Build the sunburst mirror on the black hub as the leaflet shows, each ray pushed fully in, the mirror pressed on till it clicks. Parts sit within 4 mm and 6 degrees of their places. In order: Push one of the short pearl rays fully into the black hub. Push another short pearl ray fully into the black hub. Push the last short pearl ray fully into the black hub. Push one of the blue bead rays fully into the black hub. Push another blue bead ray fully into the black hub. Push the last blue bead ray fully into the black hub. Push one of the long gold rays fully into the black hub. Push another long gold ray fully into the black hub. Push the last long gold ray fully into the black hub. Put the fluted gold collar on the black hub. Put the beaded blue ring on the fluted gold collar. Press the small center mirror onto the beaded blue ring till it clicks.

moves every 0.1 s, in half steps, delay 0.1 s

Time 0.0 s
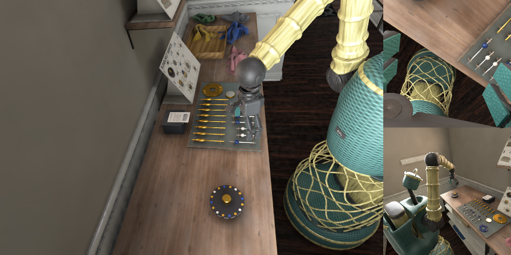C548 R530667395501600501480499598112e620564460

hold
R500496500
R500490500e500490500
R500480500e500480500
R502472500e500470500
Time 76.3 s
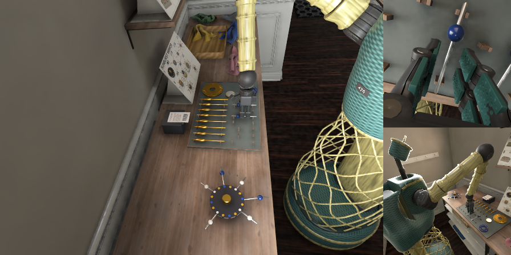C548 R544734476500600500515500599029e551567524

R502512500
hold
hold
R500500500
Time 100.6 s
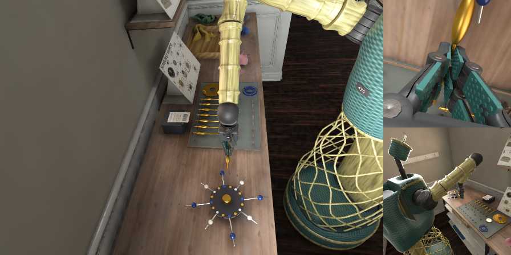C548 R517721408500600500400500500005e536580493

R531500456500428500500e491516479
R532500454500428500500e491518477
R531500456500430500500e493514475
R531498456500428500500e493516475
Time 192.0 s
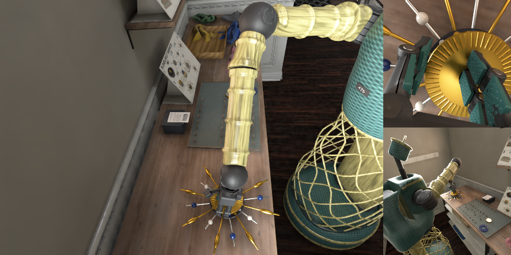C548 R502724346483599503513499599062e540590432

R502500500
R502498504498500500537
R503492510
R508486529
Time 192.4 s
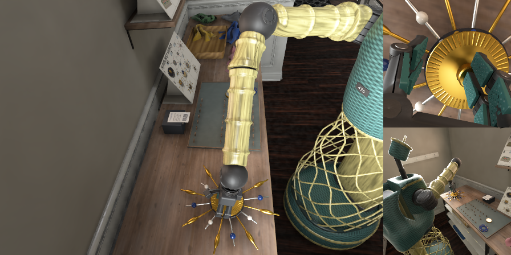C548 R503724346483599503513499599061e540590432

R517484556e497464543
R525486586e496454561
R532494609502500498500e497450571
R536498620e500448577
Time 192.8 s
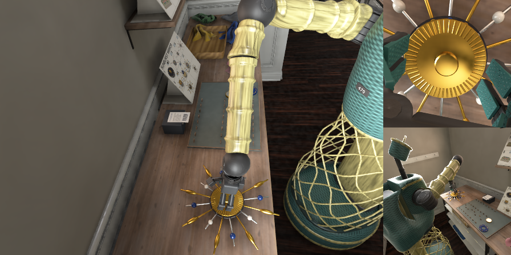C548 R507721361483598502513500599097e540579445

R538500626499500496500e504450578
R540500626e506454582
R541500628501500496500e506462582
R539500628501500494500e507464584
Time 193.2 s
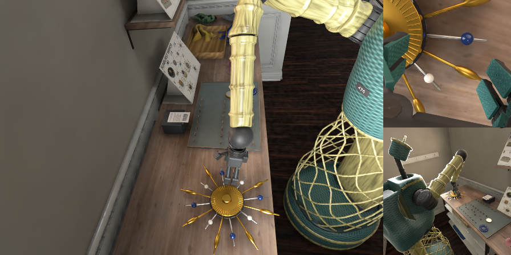C548 R515721385484599502513500599097e541570458

R538500626501500494500e509466584
R538500626501500496500e513470585
R539500628501500496500e515474587
R539500628501500494500e517476589
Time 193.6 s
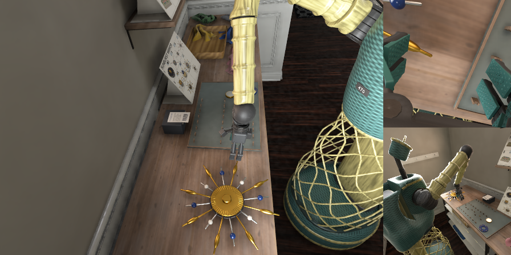C548 R524721417488599501512500599097e545561482

R539502628e520480590
R538502626501500496500e522484594
R539500628501500496500e529484599
R539500628501502496500e533486599
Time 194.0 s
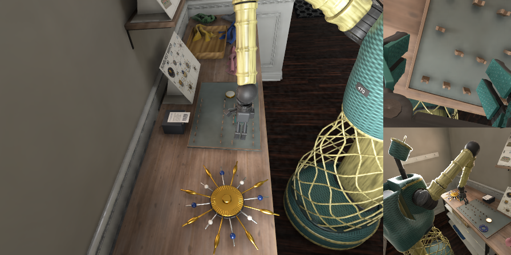C548 R533721445491600501512501599097e550557503

R539500628501502496500e537488600
R539500628501500496500e543488597
R539500628501500496500e548488593
R538500626501500496500e553486586
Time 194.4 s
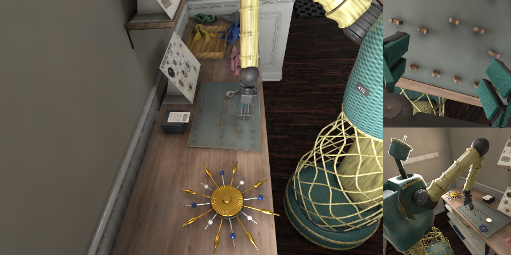C548 R542721473494600500512501599097e560554526

R537500628503500496500e556484575
R537500630503500496500e559482567
R537498628501500496500
R538500626501500496500
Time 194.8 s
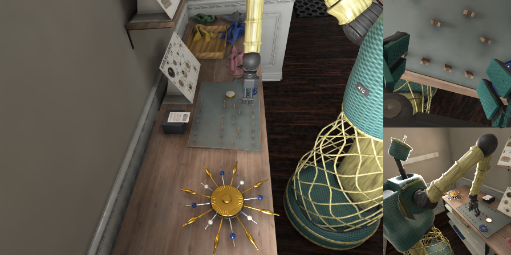C548 R551721501497600499512501599097e574551543

R536500622503500496500
R530508607
R521522582504500498500
R513534555e498530531
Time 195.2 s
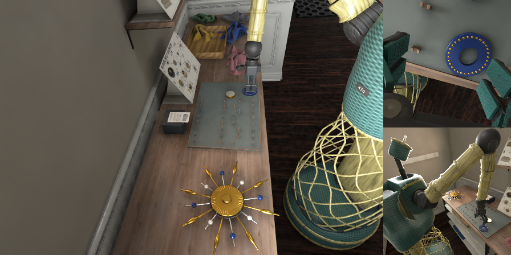C548 R559723525499600499512501599097e580549549

R506542528e493542539
R499536510e492540533
R500522502e497526521
R500508500e502512512
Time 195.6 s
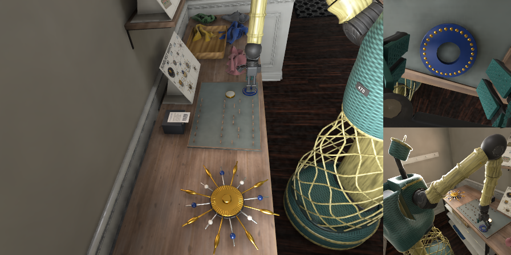C548 R560731531500600500512500599097e579557555

R500502500500500500500e501504506
Re500502502
hold
R500498498
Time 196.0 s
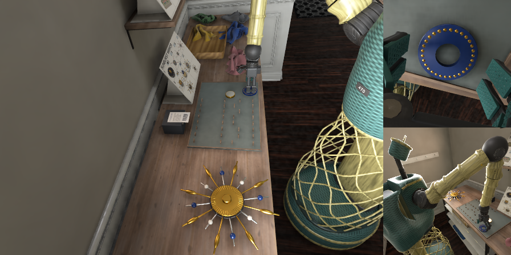C548 R560732531500600500512500599097e579558556

hold
hold
R502498498
hold
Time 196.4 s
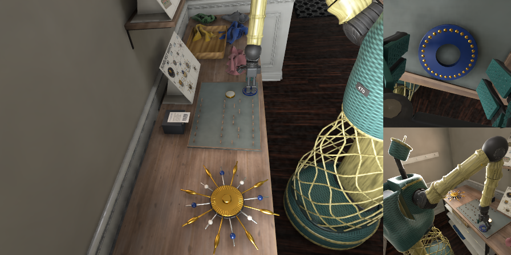C548 R560732531500600500512500599097e579557556

hold
R500506498
R500514498
R500526500
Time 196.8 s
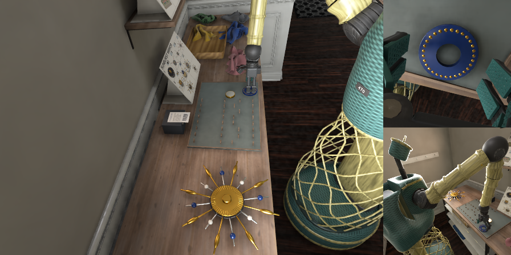C548 R560732531500600500512500599097e579559558

R500536502
R500530502
R500518500
hold
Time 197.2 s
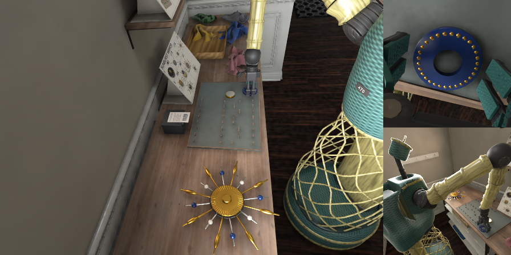C548 R560739531500600500512500599097e579567564

hold
hold
R500500500500500500479
hold
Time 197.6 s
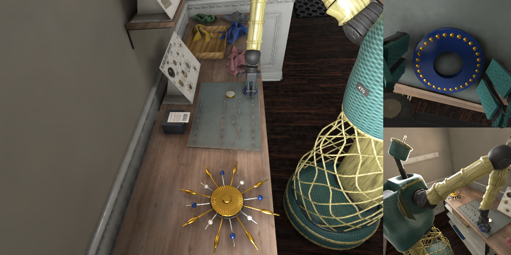C548 R560739531500600500512500599097e579567564

hold
hold
hold
hold
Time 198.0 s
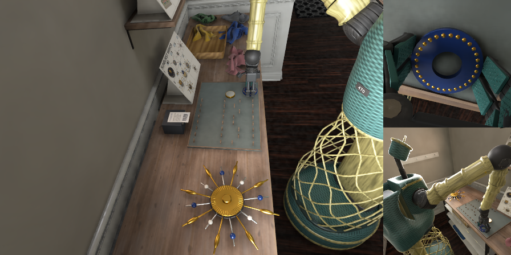C548 R560740531500600500512500599086e579567564

hold
hold
R500500500
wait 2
R500492500
R500478500
R500450498
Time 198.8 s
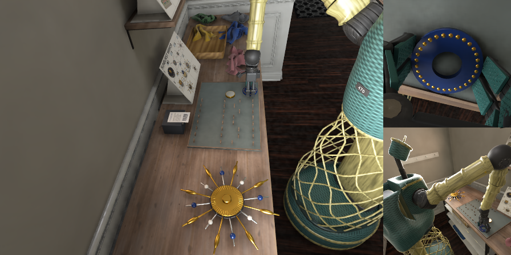C548 R560739531500600500512500599086e579567563

R501426492
R495424474
R488436451
R478464422
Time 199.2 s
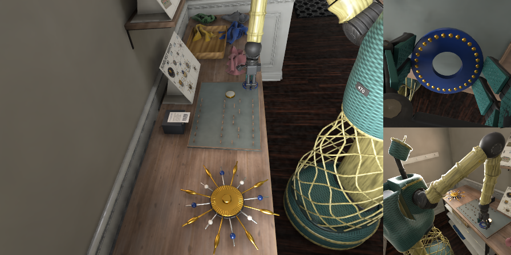C548 R559724528500600500512500599086e578547545

R469488397
R462500378
R461502368e445512430
R462500362e446516426
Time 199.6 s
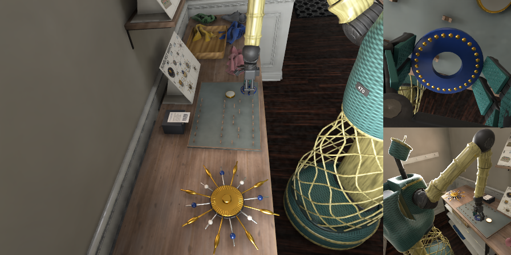C548 R551721505501600501512499599086e567547529

R463500366e450514424
R461502366e451516420
R459502368e458518421
R459500368e462520424
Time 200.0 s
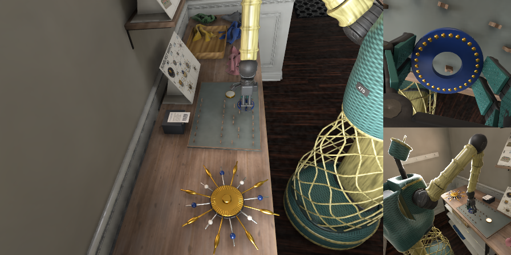C548 R543722475500600501512499599086e556551509

R461500368e465522428
R461502368e467526428
R459502366e469530429
R459500366498500500500e471532431
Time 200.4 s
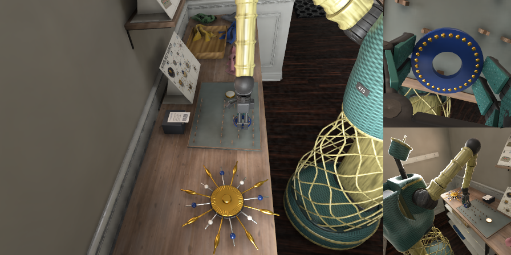C548 R534722446500600501512499599086e548556492

R461500366e473534431
R461500368e475536429
R459502370e477538428
R457502368e479540428
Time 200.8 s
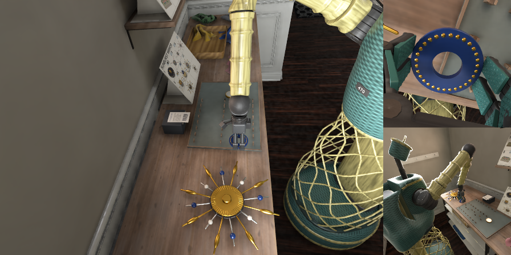C548 R526722417501600501512499599086e542564476

R459500368e482542426
R459500368e484544425
R459502368e488548423
R459502368e492550420
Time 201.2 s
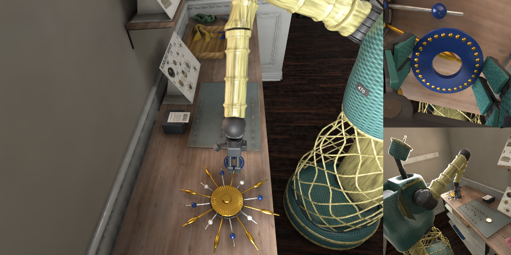C548 R517723387501600501512499599086e539575459

R459500372e494552422
R466500389e497546432
R472500411e501540443
R481500444e501526464
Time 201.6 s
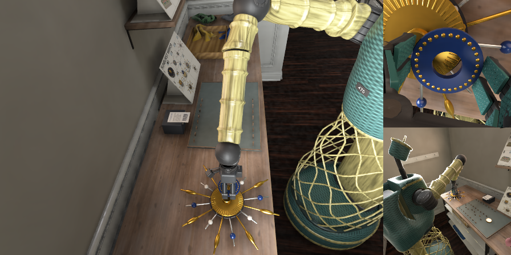C548 R509724361501600501512499599086e538586443

R489498475e502510484
R493498493e501500496
hold
hold
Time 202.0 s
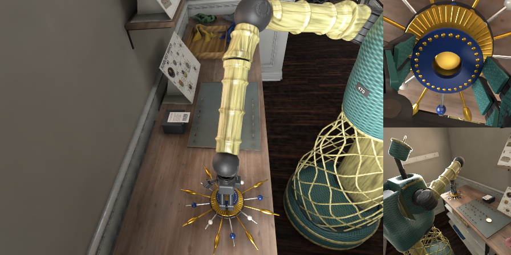C548 R507723355500600501512499599086e538587441

hold
hold
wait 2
R498500502
hold
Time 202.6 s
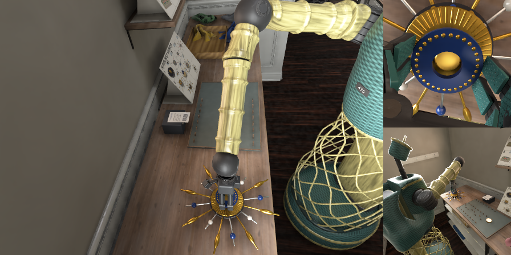C548 R507724356500600501512499599086e538587441

hold
hold
R502500500
R502504500
R500514500
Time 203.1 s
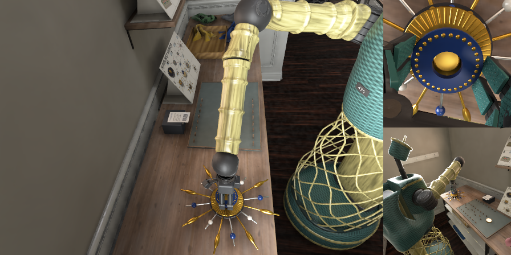C548 R507724356500600501512499599086e538588441

R500522500
R500524500
R500522500
R500516500
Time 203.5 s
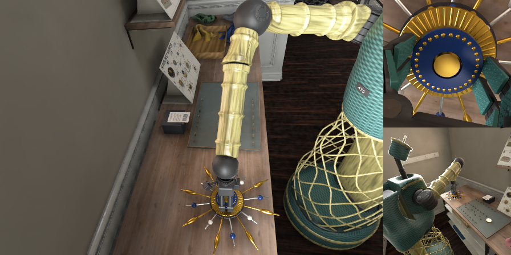C548 R507729356500600501512499599086e537591440

R500508500
hold
hold
R500502500500500500514
hold
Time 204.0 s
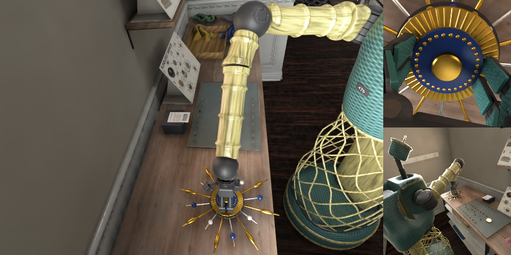C548 R507730356500600500512500599086e537591439

hold
hold
R502494500
R502484500
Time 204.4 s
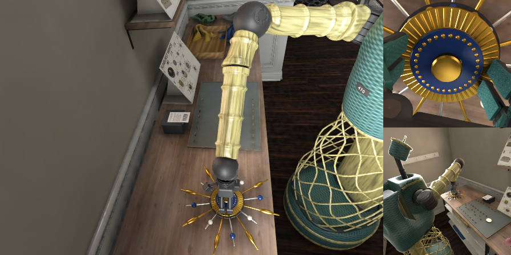C548 R507730356500600500512500599100e537591439

R501470504
R501456508e503472520
R504460528e500468534
R507478558500498500500e498466549
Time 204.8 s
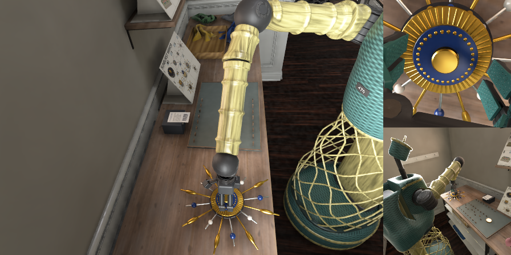C548 R507723357500600500512500599100e538585444

R511492589500496500500e496466565
R515496615500496498500e499460583
R517498631502496498472e500460591
R517498635502496500500e502462595
